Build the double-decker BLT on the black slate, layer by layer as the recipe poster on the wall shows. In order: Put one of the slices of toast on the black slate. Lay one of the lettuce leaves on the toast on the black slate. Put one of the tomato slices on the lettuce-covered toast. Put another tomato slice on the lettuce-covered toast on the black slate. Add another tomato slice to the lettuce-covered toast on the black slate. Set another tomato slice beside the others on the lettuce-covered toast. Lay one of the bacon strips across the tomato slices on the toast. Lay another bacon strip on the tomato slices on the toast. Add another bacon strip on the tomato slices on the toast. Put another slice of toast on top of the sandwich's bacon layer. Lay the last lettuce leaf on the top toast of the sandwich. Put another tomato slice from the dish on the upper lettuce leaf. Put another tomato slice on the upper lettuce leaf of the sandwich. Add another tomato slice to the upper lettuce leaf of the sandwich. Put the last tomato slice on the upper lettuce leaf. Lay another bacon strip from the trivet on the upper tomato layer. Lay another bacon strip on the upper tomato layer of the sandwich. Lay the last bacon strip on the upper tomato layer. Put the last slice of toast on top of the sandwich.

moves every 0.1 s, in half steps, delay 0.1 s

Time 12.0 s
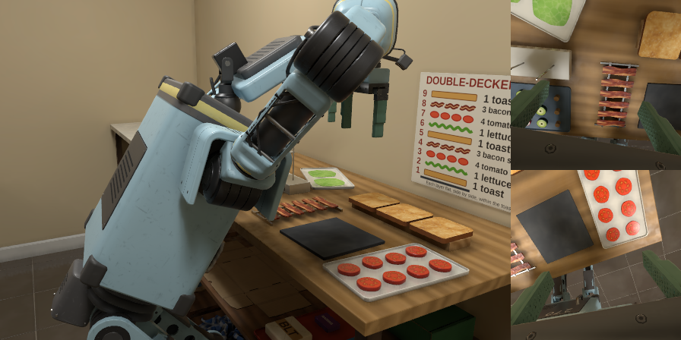C515 R556537480500600500532500405110e530498410 L553546593500600500533500406110e491515633

hold
R500496500 L500496500
R498486501e496484499 L500484500e512510505
R498472501e492468500 L498470501e519510507
R498460501e490458501 L498460501501500498500e516496504
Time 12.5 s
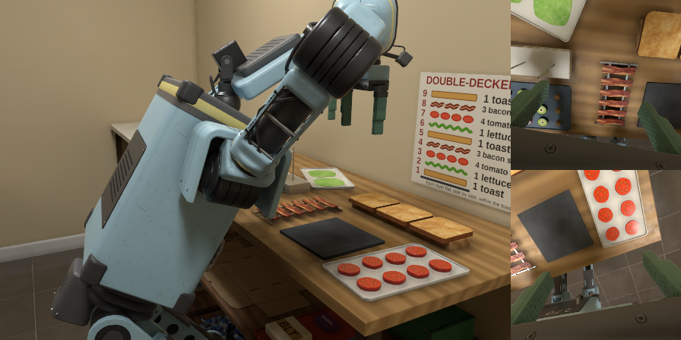C515 R556534480500600500532500405110e529495411 L553542593500600500533500405110e493516634

R498452499499500498500e488454502 L498452501e514486498
R499446498e486452502 L499444498e515480493
R500450500e489454503 L499450498500500500500e510476493
R500460500502500499500e492458500 L500460500e503472495
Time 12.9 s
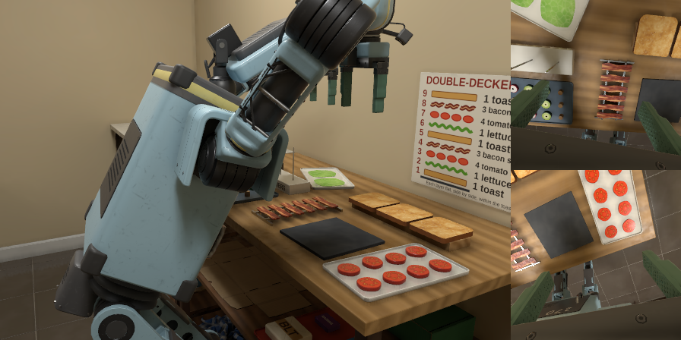C515 R556523480501600500532500405110e526485412 L552531593501600500533500405110e496512633

R498462501e491456498 L500460500e499468496
R498458499e490452501 L498456501e496462495
R498456499e489450503 L498456501e494458493
R500458500e489450503 L498458501499500498500e493458492
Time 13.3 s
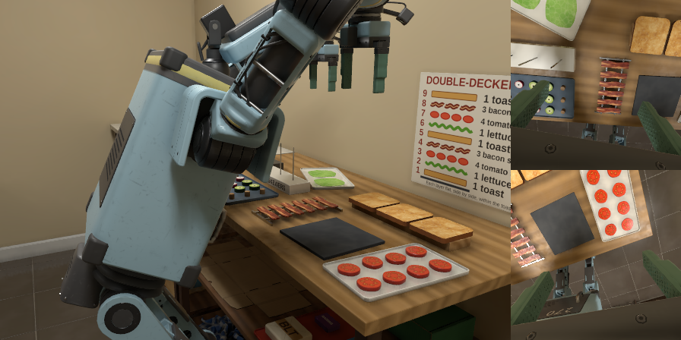C515 R555513480501600501532500405110e524474411 L552521593501600500533500405110e495503631

R500458500499500498500e488450502 L499458498e493460492
R500458500e486448502 L499456498e493456490
R498458501e484448503 L500458500502500499500e490456486
R498462501e485450505 L500464500e490460486
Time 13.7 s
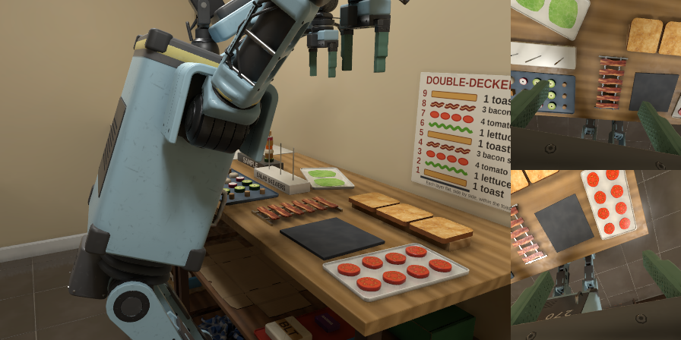C515 R555505480502600500532500405110e521466412 L552513593502600500533499405110e494496630

R500466500e485452505 L500466500e491462484
R504470501501500502500e486452508 L502470501499500502500e488464483
R505480503e488456510 L505482503e488468481
R507494502499500502500e497472509 L507500502499500502500e492484486
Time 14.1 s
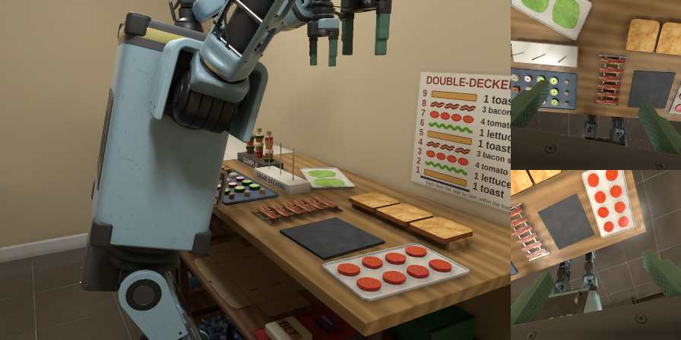C515 R555497480501600500532500405110e517453414 L552505593501600500533500406110e491486625

R507504502499500502500 L507510502499500502500
hold
hold
R498492499
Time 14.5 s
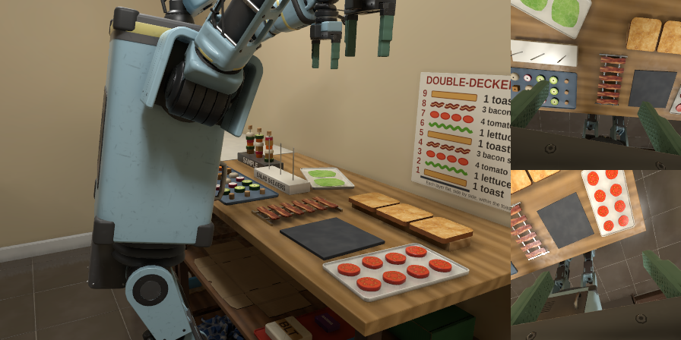C515 R557498481499600500532500405110e518452415 L554507593499600500533500405110e491486625

hold
B499500498
B498500492
B495500482
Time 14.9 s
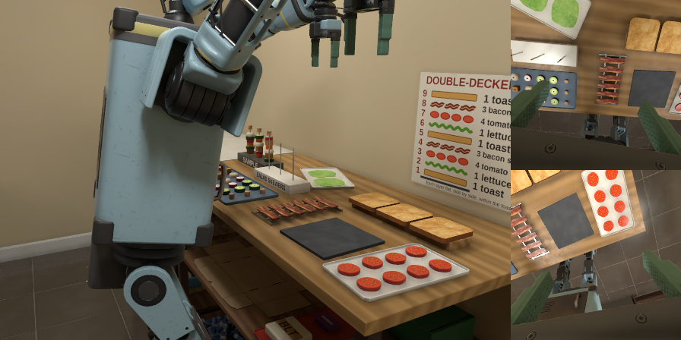C515 R556498480500600500531500405110e517452414 L554507592500600500532500405110e492486624

B492500471
B488500461
B486500452
B484500444
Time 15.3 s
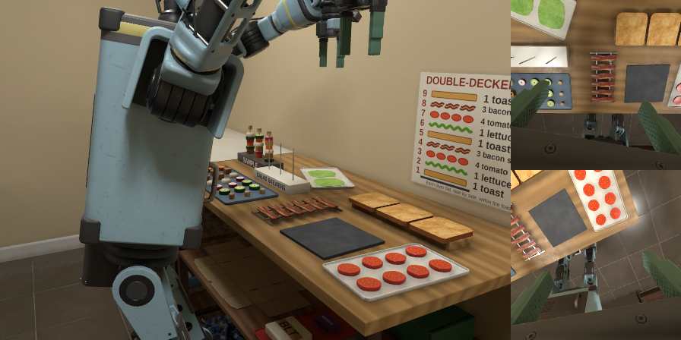C515 R549498469500600500522500402110e507452408 L557507581500600500523500403110e497486620

B482500437
B480501432
B479501427
B478501424
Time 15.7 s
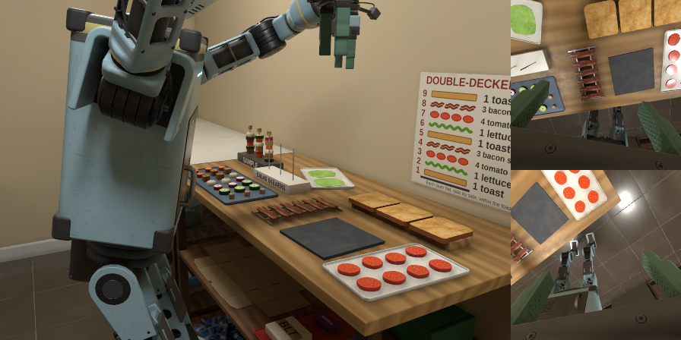C515 R528498445500600500499500400110e471452396 L562507553500600500500500400110e513486603

B478501422
B477501421
B478501422
B479501424
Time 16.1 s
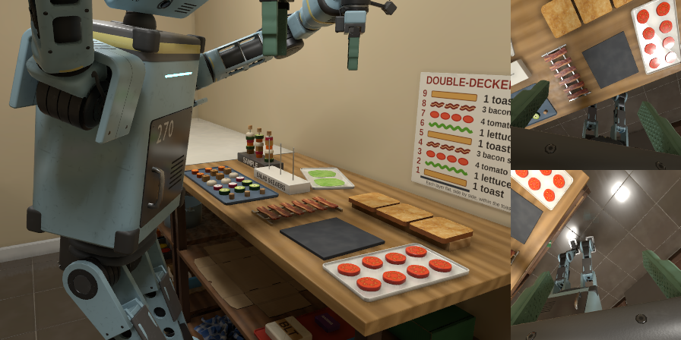C515 R505498428500600500478500402110e443452392 L560507527500600500479500402110e522486588

B479501428
B480500433
B483500439
B485500447
